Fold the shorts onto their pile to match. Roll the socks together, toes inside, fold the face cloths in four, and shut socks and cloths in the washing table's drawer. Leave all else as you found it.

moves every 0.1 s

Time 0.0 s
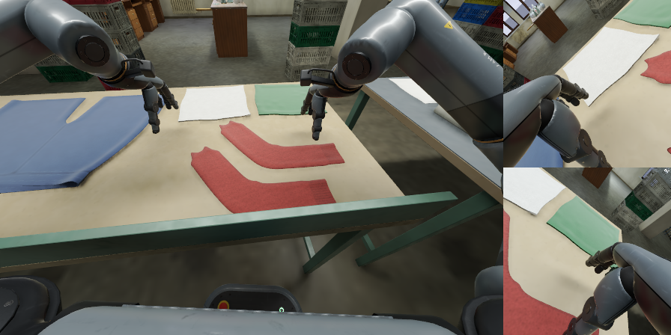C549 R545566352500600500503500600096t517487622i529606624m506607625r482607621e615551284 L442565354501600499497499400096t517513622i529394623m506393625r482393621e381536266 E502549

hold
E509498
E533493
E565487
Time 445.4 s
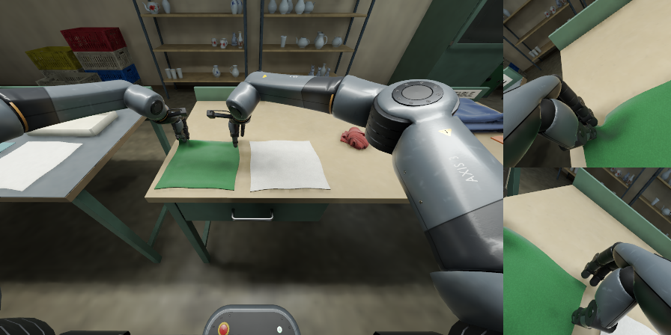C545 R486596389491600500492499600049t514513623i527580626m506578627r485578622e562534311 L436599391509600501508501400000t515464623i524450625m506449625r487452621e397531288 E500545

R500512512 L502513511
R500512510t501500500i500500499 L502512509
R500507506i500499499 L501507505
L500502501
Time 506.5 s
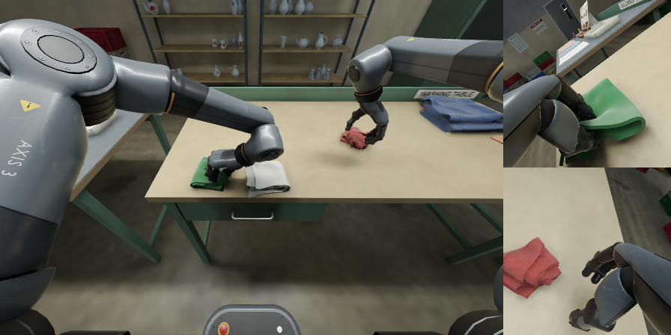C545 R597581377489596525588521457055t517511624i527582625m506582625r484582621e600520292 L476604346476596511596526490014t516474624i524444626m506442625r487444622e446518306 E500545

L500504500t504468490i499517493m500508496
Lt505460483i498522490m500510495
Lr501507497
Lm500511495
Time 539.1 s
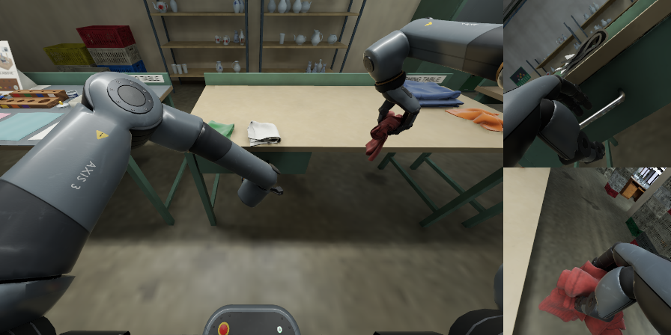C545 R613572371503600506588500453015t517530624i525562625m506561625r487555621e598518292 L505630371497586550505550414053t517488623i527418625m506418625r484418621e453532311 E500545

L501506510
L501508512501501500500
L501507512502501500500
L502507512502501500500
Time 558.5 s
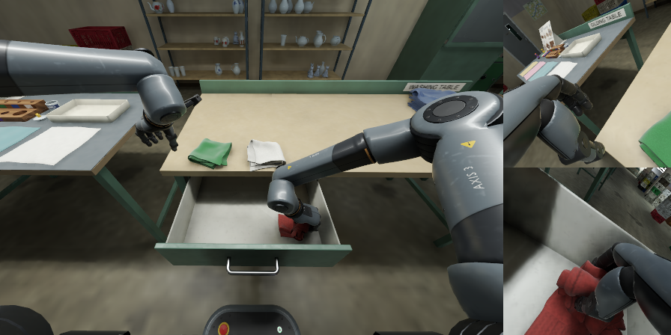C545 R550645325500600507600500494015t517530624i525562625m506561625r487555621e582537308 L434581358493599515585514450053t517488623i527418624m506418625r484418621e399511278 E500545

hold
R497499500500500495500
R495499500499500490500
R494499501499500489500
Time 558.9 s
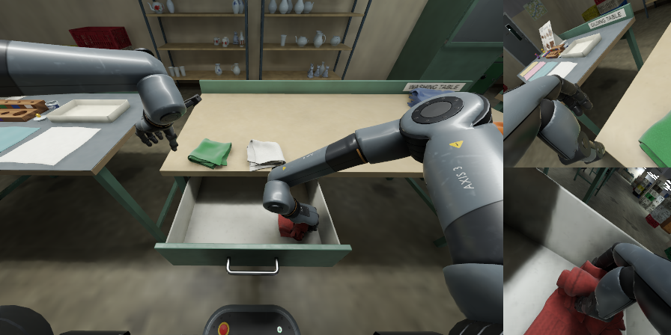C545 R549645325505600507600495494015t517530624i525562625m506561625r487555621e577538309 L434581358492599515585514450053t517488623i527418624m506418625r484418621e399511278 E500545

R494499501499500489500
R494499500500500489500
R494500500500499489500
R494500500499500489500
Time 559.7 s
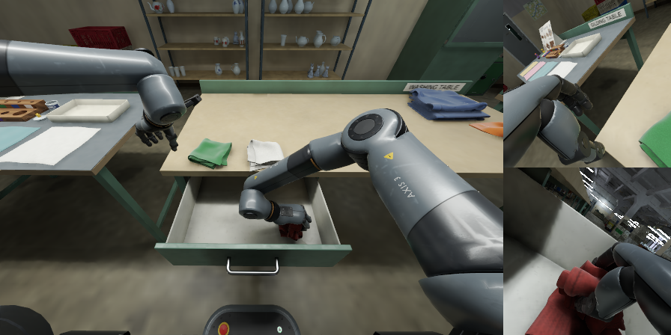C545 R545644325538593504593463494014t517531624i525562625m506561625r487555621e558546313 L434581358492599515585514450053t517488623i527418624m506418625r484418621e399511278 E500545

R499500500
hold
hold
R499500500500500503500t500502500i500499500m500500499r500501501
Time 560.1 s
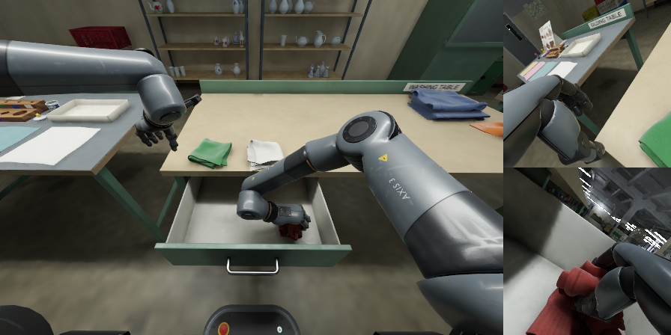C545 R545644325541591504591460494014t517531624i525562625m506561625r487555621e557547313 L434581358492599515585514450053t517488623i527418624m506418625r484418621e399511278 E500545

R498500500500500506500t499489502i501512502m500513502r499514503
R498499500500500508500t499470502i502527502m500532502r497536503
R498499500500500507500t500465500i504538499m500536500r496540500
R498499500501500506500t501471497
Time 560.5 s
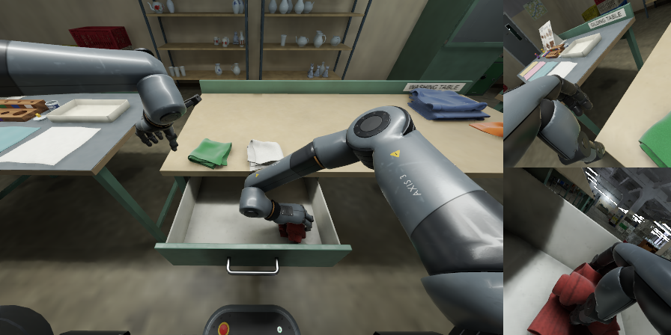C545 R543644325531595505595469494066t516506626i527588628m506588627r484586625e561545313 L434581358493599515585514450053t517488623i527418624m506418625r484418621e399511278 E500545

R497499500501500505500m500515497r499514498
R497500500500500505500t500493498r499509498
R498500500500500504500
R497500500500500503500
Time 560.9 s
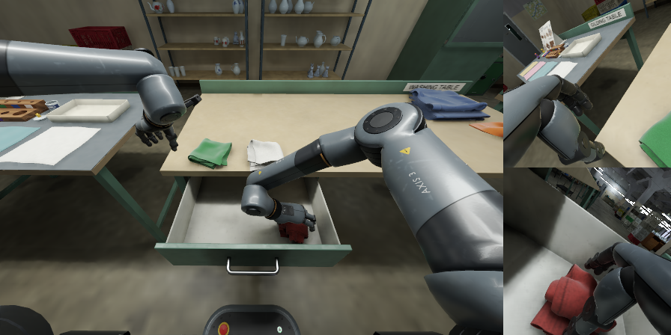C545 R542644326525597505597475494094t517491623i529601625m506603625r483601622e564543313 L434581358493599515585514450053t517488623i527418624m506418625r484418621e399511278 E500545

R497500500500500503500
R497500500500500503500
R497499500500500503500
R497499500500500503500
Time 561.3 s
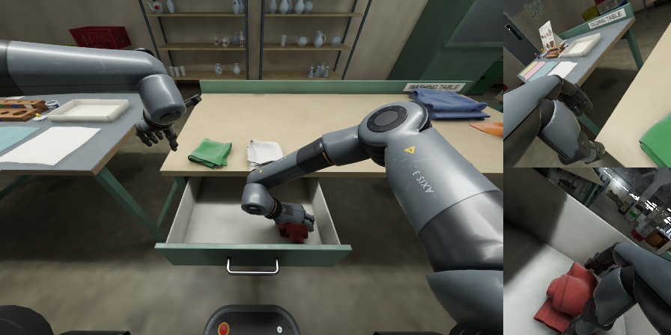C545 R541644326520598506598480494096t517490623i529601625m506603624r482603621e565542312 L434581358493599515585514450053t517488623i527418624m506418625r484418621e399511278 E500545

R497500500500500502500
R497500500500500502500
R497500500500500502500
R497500500500500502500
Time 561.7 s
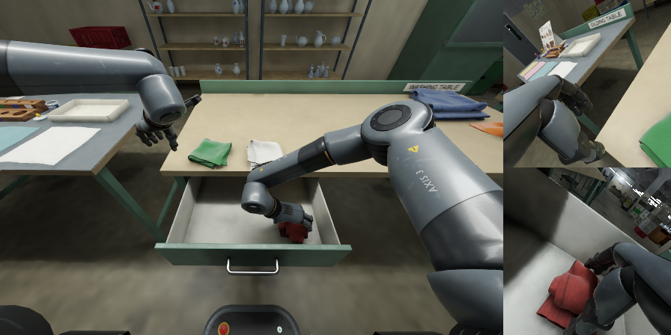C545 R539644326517598506598483494096t517490623i529601625m506603624r482603621e566542312 L434581358493599515585514450053t517488623i527418624m506418625r484418621e399511278 E500545

R497500500500500502500
R497500500
R497500500500500501500
R496500500500500502500
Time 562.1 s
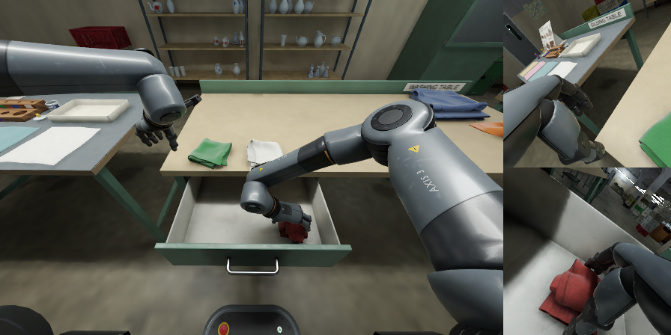C545 R538644326515599506599486494096t517490623i529601625m506603624r482603621e566542312 L434581358493599515585514450053t517488623i527418624m506418625r484418621e399511278 E500545

R496499500
R497499500500500501500
R497500500500500501500
R497500500500500501500
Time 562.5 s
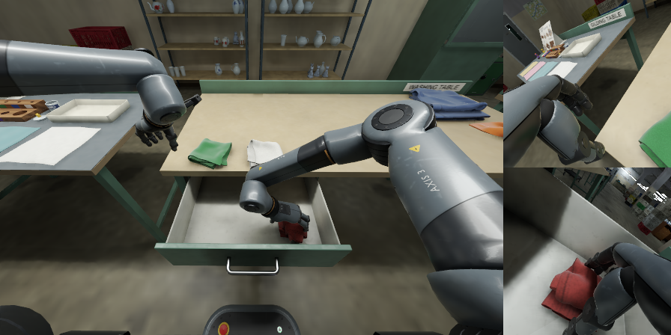C545 R536644326513599506599488494096t517490623i529601625m506603624r482603621e566542312 L434581358493599515585514450053t517488623i527418624m506418625r484418621e399511278 E500545

R496500500500500501500
R496500500501500501500
R497500500501500501500
R497500500500500501500
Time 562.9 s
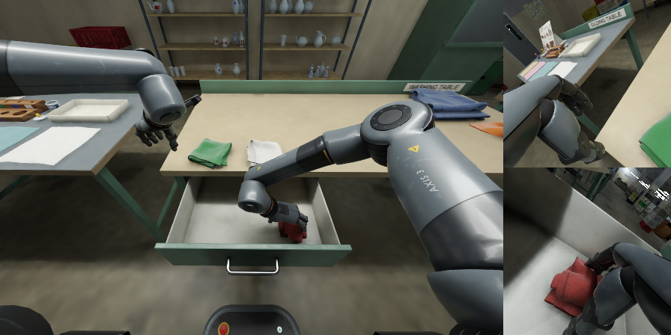C545 R534644326511599507599489494096t517490623i529601625m506603624r482603621e566542312 L434581358493599515585514450053t517488623i527418624m506418625r484418621e399511278 E500545

R497500500
R498500500
R499499500500500501500
hold
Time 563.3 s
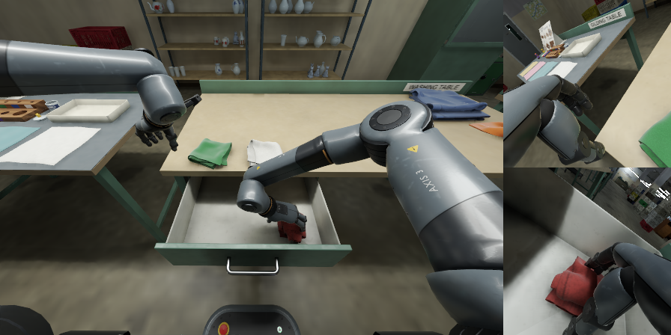C545 R533644326511599506599490494096t517490623i529601625m506603624r482603621e565542312 L434581358493599515585514450053t517488623i527418624m506418625r484418621e399511278 E500545

hold
hold
R499490500
R499478500
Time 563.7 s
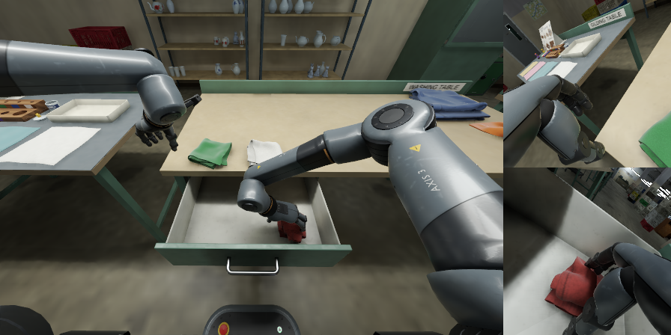C545 R533642326510599506599491494096t517490623i529601625m506603624r482603621e566541312 L434581358493599514585514450053t517488623i527418624m506418625r484418621e399511278 E500545

R499472500
R501470500500500501500
R503470499500500502500
R505470498500500503500
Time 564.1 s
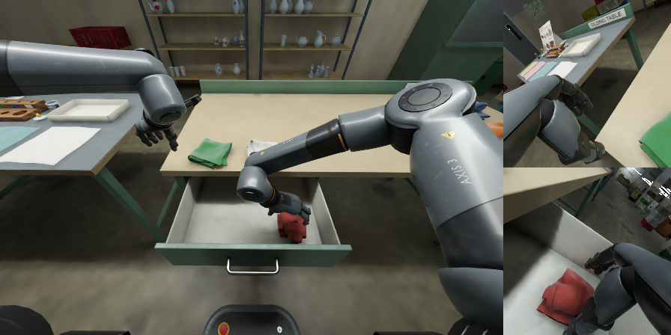C545 R533629326508599507600492494096t517490623i529601625m506603624r482603621e571532310 L434581358493599514585514450053t517488623i527418624m506418625r484418621e399511278 E500545

R506472497500500503500
R507476497500500503500
R504486499
hold
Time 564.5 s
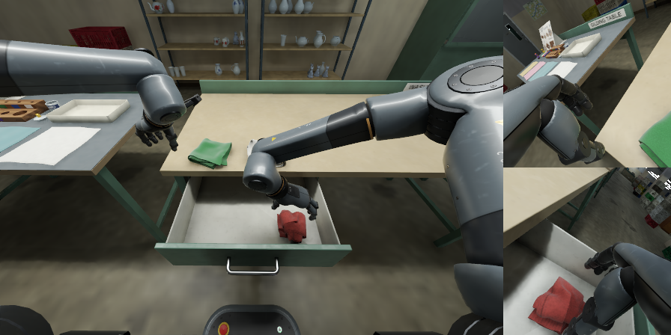C545 R536619325504600507600497494096t517490623i529601625m506603624r482603621e577526306 L434581358493599515585514450053t517488623i527418624m506418625r484418621e399511278 E500545

hold
hold
R503487500t500506501i500499500m500497500r500498500e504489495 L501500500t500503500i500498500m500498500r500498500
R506474500t500512501i499494500m500491500r501492500 L503501500t500506500i501495500m500495500r500495500
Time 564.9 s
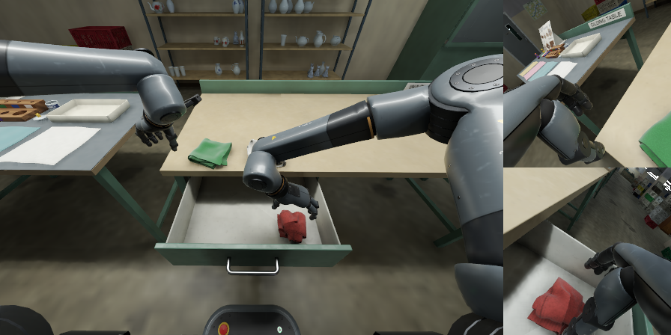C545 R536617325504600507600496494094t517491623i528600625m506603624r482603621e578524305 L435581358493599514585514450054t517488623i527418624m506418625r484417621e399511278 E500545

R508468500t500514500i499491499m500488500r501489500 L504501501m500495500
R510468501500499500500t500511500m500488500r501489500 L505502502
R513469503t500504500i499493499m500495500r501491500 L506503502
R515472503t500502500i500496500m500495500r500496500 L507503502r500499500
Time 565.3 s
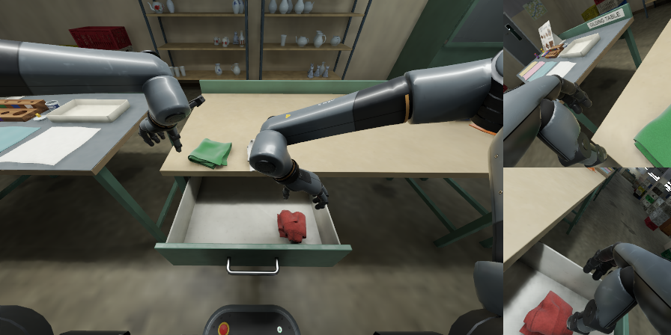C545 R540603325503600507600497495068t517505624i528590625m506590624r484590621e585516299 L437582359493599514585514450064t517494623i527413624m506413624r484413621e401511280 E500545

R517475503500499499500t500504500i500499500m500499500r500497500 L508502503500499500500
R520478504t500509500i500498500m500499500 L510502504500498500500
R526480506500499498500t500501500i500499500m500499500 L512503505500497500500
R531482508t500497500 L515503506500496500500
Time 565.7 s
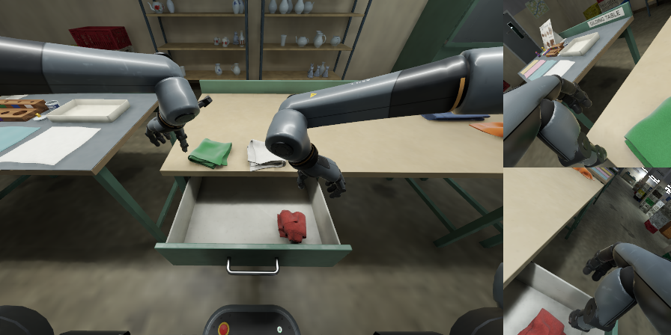C545 R550593327505600507600496496060t517511624i527587625m506588624r484587621e594512292 L441584361492599514587514452064t517494623i527413624m506413624r484412621e405511284 E500545

R535484509499499498500 L518503506500495500500
R538486511500499498500e521496477 L519504507500495500500
R538488513500499498500t500499500 L521505508500496500500
R536489514500499498500 L522505508500496500500
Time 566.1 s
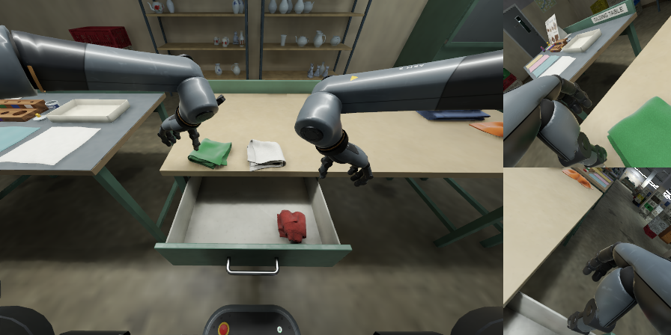C545 R566586332507600507600493498064t517506624i527587625m506587624r484587621e604511282 L449585364491599513590514458064t517494623i527413624m506413624r484412621e413512292 E500545

R533491515500499497500 L522506509500496500500
R531493517501499497500 L523508509500495500500
R528495519501499498500 L524510510500495500500
R525496521501498498500 L526513510501495499500
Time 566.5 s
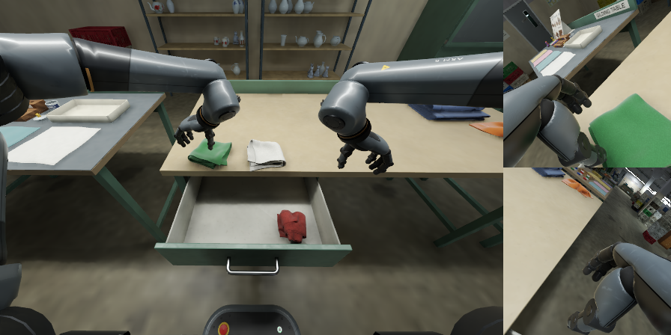C545 R580583340510599507600490500064t517506624i527587625m506587624r484587621e609512277 L459589368490599512593514465064t517494623i527413624m506413624r484412621e423515299 E500545

R523496522501498498500 L527515510501496499500
R521497523501499497500 L527516511500496500500
R519498523501499497500 L526516510500496500500
R516499522 L523515509500497500500
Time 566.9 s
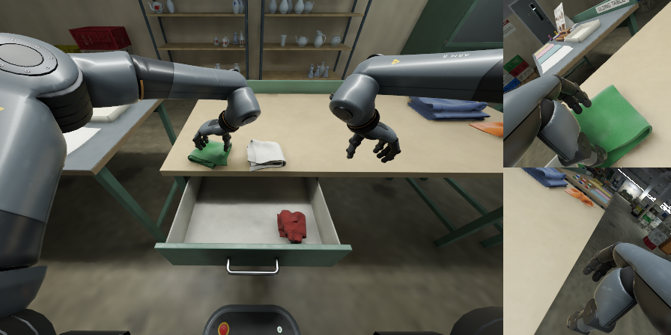C545 R589582348513599508599487502064t517506624i527587625m506587624r484587621e609513278 L470595372489599512595514471064t517494623i527413624m506413624r484412621e436521306 E500545

R510499513501499499500 L514509505
L505503501501499499500
hold
hold
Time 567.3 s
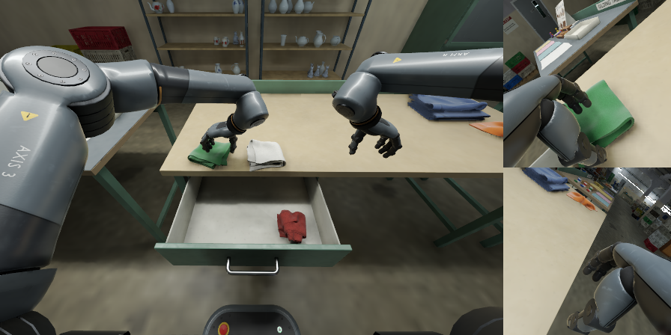C545 R592582353514599509599486503064t517506624i527587625m506587624r484587621e608514278 L475598374490599512596513474064t517494623i527413624m506413624r484412621e440524308 E500545

R500500500
hold
L500501500
L499504500
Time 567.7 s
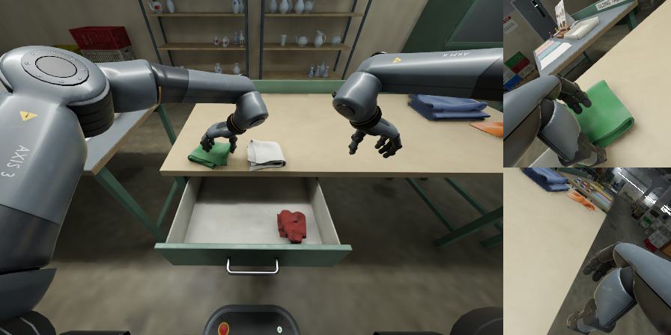C545 R592582353514599509599486503064t517506624i527587625m506587624r484587621e608514278 L475598374490599512596513474064t517494623i527413624m506413624r484412621e440524308 E500545

L499508500
L500509500
L500508500
L500508500
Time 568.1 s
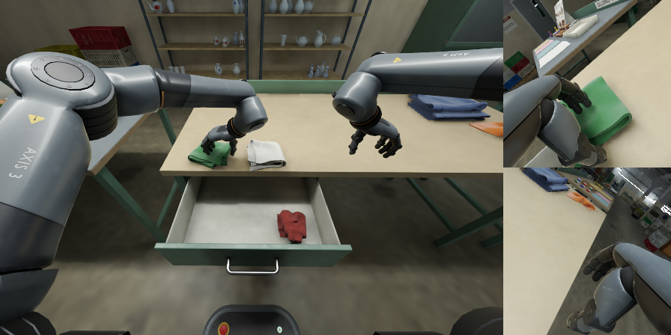C545 R592582353514599509599486503064t517506624i527587625m506587624r484587621e608514278 L475602374490599512596513474064t517494623i527413624m506413624r484412621e440526308 E500545

L500508500499500499500
L500509500
L500507500
hold
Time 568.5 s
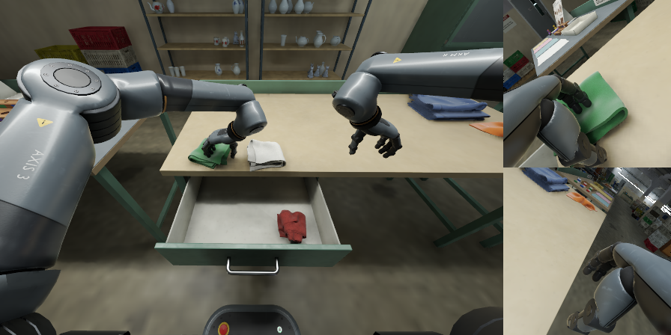C545 R592582353514599509599486503064t517506624i527587625m506587624r484587621e608514278 L475605374490599511596512474065t517494623i527413624m506412624r484412621e441527309 E500545

hold
L498503500500500500500t500495500i500505500m500504500r500504500
L497502501t500494500i499506500m500505500r500505500
L496502501500500500500t500494500i499506500m500505500r500505500
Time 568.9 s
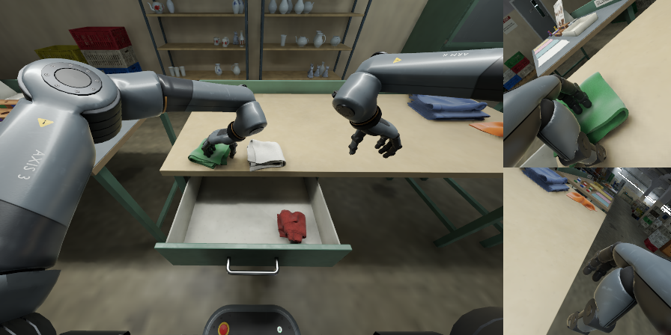C545 R592582353514599509599486503064t517506624i527587625m506587624r484587621e608514278 L474605374489599511595513473059t517491623i527416624m506415624r484414621e441527309 E500545

L497502501501500500500t500495500i499506500m500505500r500505500
L497502501501500501500t500496500i500505500m500505500r500505500
L497503501t500496500i500505500r500505500
L498503501500500501500t500496500i500505500m500504500r500505500
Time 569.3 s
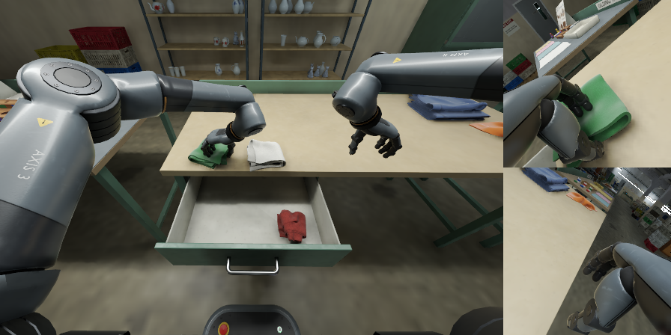C545 R592582353514599509599486503064t517506624i527587625m506587624r484587621e608514279 L473605374487598513595515474048t517486623i526421624m506420624r484420621e440527309 E500545

L497502501t500496500i500505500m500504500r500505500
L497502501500500501500t500496500i500505500m500504501r500505500
L497502501i500504500m500504501r500505500
L498502501501500501500t500497500i500504500m500504501r500504500
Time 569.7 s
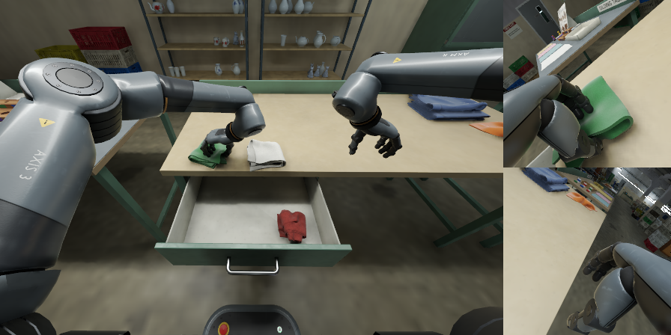C545 R592582353514599509599486503064t517506624i527587625m506587624r484587621e608514279 L472605375485598513595518474039t517481623i526426624m506425624r485425621e441527309 E500545

L497503501501500502500t500497500i500504500m500504500r500504500
L497503501t500496500i500504500m500505500r500504500
L497502501500500502500i500504500r500504500
L497502501501500503500t500496500i500504500m500504500r500504500
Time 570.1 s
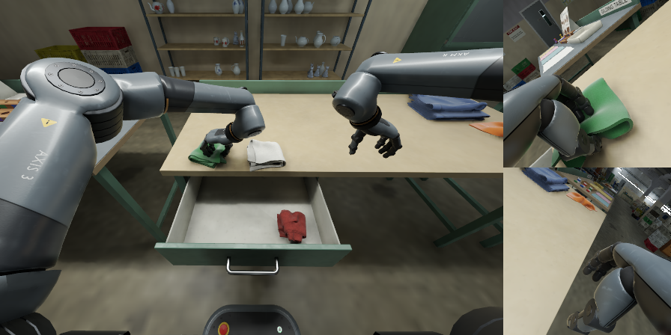C545 R592582353514599509599486503064t517506624i527587625m506587624r484587621e608514279 L470605375482597514594521474031t517478623i526430625m506430624r485430620e442527309 E500545

L497503501501500503500t500496500i500504500m500504500r500504500
L497503501501500502500t500496500i500505500m500504500r500504501
L497502501500500502500t500495500i500505500m500504501r500504501
L496502501t500495500i500505500m500504501r500504500
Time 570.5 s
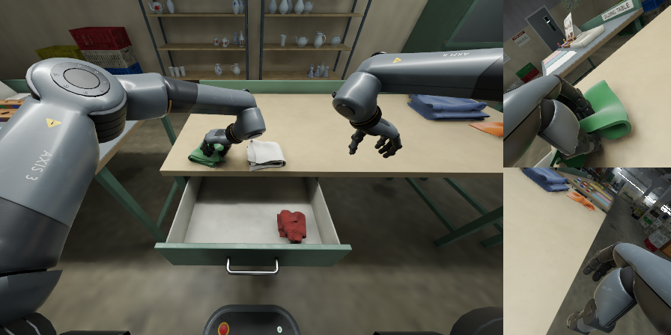C545 R592582353514599509599486503064t517506624i527587625m506587624r484587621e608514279 L469605376478596515593525474025t517476624i525435625m506434624r486434621e443527310 E500545

L496502501t500495500i499506500m500504500r500505500
L496502501501500500500t500494500i499506500m500505500r500505500
L496503501t501494500i499507500m500505500r500505500
L497503501500500500500t501498499i499507499m500505500r500505500
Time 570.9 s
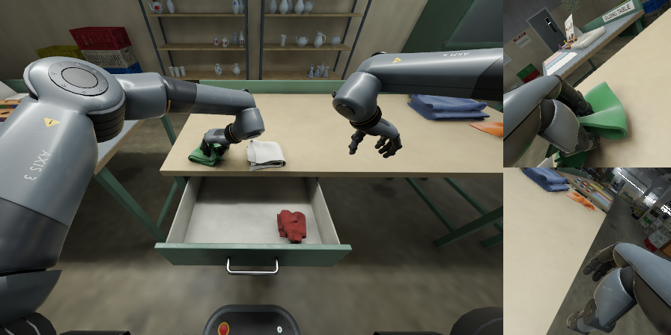C545 R592582353514599509599486503064t517506624i527587625m506587624r484587621e608514279 L468604376477596516593526474018t516474624i525439626m506439625r486439621e442527309 E500545

Lt501498499i499508499m500506500r500506500
Li499509499m500506499r501506500
Lm500507499r501506499
Lt501490498i499507497m500504498r501508499
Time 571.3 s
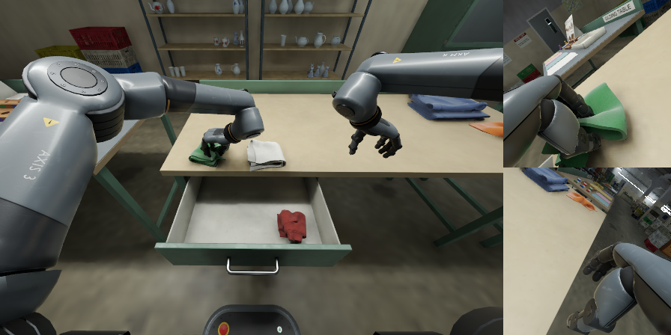C545 R592582353514599509599486503064t517506624i527587625m506587624r484587621e608514279 L468604376477596515593526474016t516476624i524444626m506442625r487444622e442527309 E500545

Lt502475494i499514494m500507497
Lt504463486i498520490m500511494
L500504500t505462484i498522489m500512494
Lr501506497
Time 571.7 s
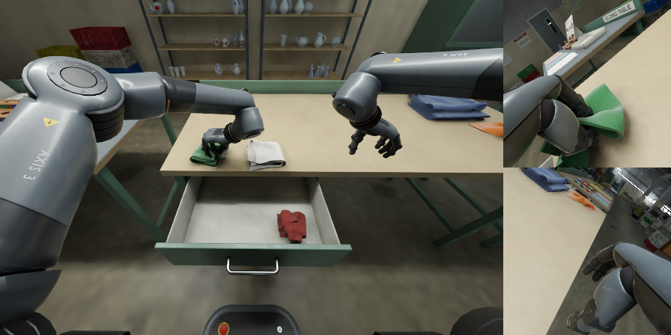C545 R592582353514599509599486503064t517506624i527587625m506587624r484587621e608514279 L468604376477596515593526474007t516469623i524446625m506444625r487449622e442527309 E500545

L498500500499500499500
L496494500499500498500t505465485i498523490m500513495
L493488501499499497500
L492482500499499496500t505465484i498524489
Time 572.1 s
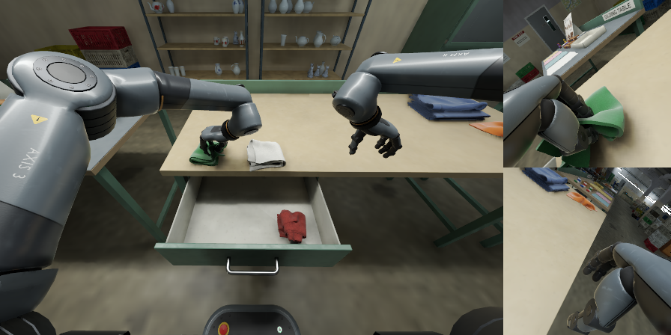C545 R592582353514599509599486503064t517506624i527587625m506587624r484587621e608514278 L466601376479597514594524474006t516469623i524447625m506446625r487451620e439525308 E500545

L493479499500499497500t505463484i498524489m500513494
L494478499500498497500
L494478499499498498500t505462483i498524488e494487494
L494478499499498498500i498524488m500514494
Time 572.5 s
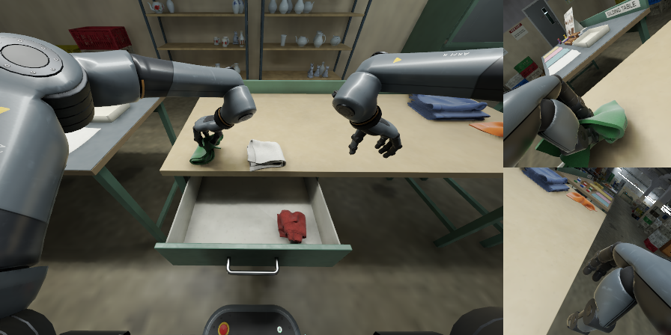C545 R592582353514599509599486503064t517506624i527587625m506587624r484587621e609514278 L463592376483598513595519476005t516470624i524449625m506446625r487451620e435520305 E500545

L495478497499498498500
L495478496499497498500t506461482
L495479496500497498500i498524488m500513493
L495480496500498498500t506460482
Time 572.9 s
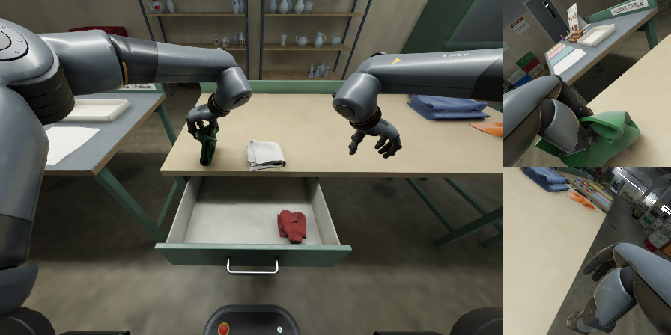C545 R592582353514599509599486503064t517506624i527587625m506587624r484587621e609514278 L462584374486598512596517479005t516470624i524449625m506447626r487452620e432515303 E500545

L496481495499499498500
L497482495499499499500
L499487496500499499500
hold
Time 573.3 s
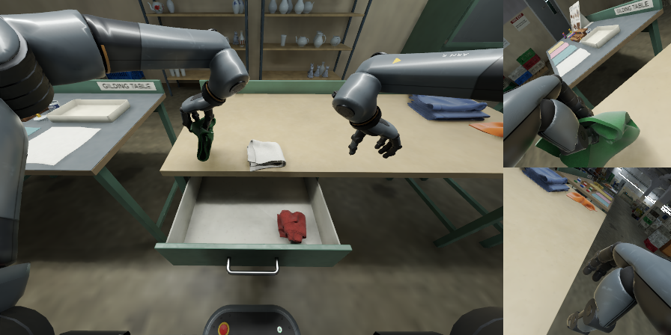C545 R592582353514599509599486503064t517506624i527587625m506587624r484587621e609514278 L460575372488599511597514481005t516470624i524449625m506447626r487452620e430512300 E500545

L499500500500499500500
hold
L500500500
hold
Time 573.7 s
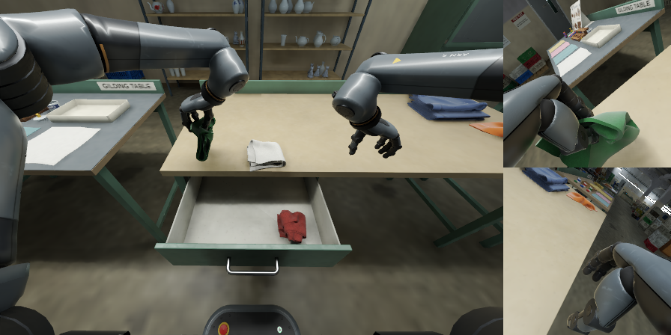C545 R592582353514599509599486503064t517506624i527587625m506587624r484587621e608514278 L460575372488599511597514482005t516470624i524449625m506447626r487452620e430512300 E500545

hold
hold
hold
hold
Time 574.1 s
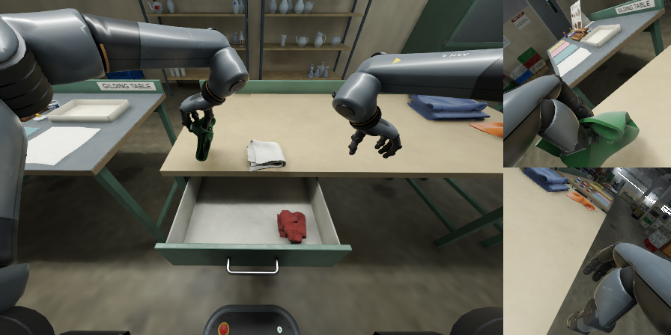C545 R592582353514599509599486503064t517506624i527587625m506587624r484587621e608514278 L460575372488599511597514482005t516470624i524449625m506447626r487452620e430512300 E500545

hold
L500500488500499500500
L499500476
L499500471500498501500
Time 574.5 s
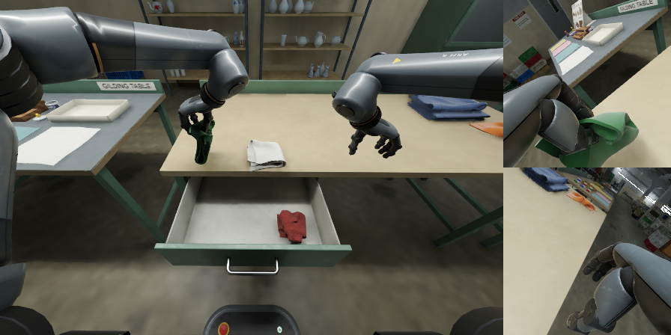C545 R592582353514599509599486503064t517506624i527587625m506587624r484587621e608514278 L460575367488599511598514483005t516470624i524449625m506447626r487452620e427511298 E500545

L500500470500497501500e495488490
L500502471500497501500e498485488
L500502470499497501500e499484488
L500502470499497501500e500485489
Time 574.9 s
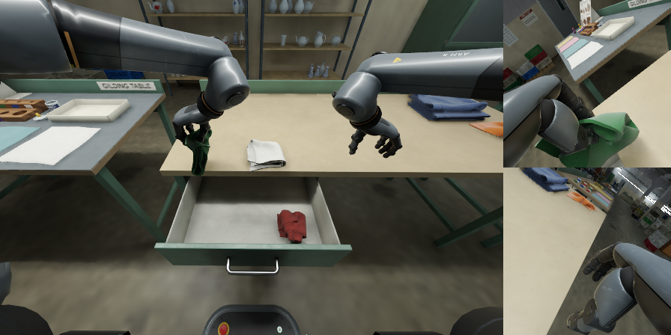C545 R592582353514599509599486503064t517506624i527587625m506587624r484587621e608514278 L460576356486598511598516486005t516470624i524449625m506447626r487452620e425505294 E500545

L500503471500497501500e498490491
L499504472499497501500m500514493e496495494
L499505474499497501500
L500508475500496502500e500496497
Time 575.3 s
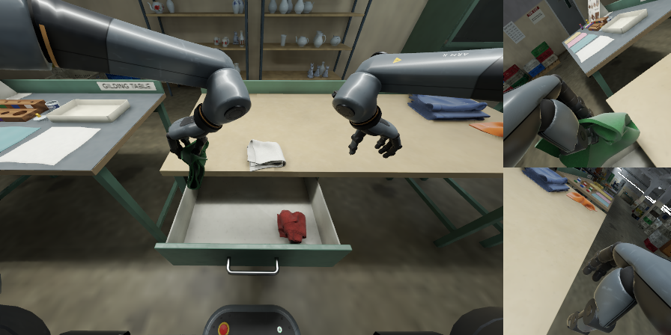C545 R592582353514599509599486503064t517506624i527587625m506587624r484587621e608514278 L459578342484598510598517491005t515470624i524449625m506447626r487452620e424502290 E500545

L501512475500496503500e508492497
L501519475499496503500e511495500
L500526476499496503500
L500531480500497504500
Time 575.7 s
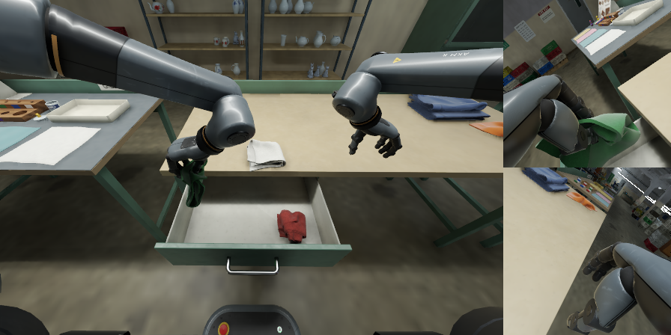C545 R592582353514599509599486503064t517506624i527587625m506587624r484587621e608514278 L459586331479597509598522497005t515470624i524449625m506447626r487452620e427501291 E500545

L500533484500497504500
L500532490500497503500
L501530496499498503500
L501530498499498503500
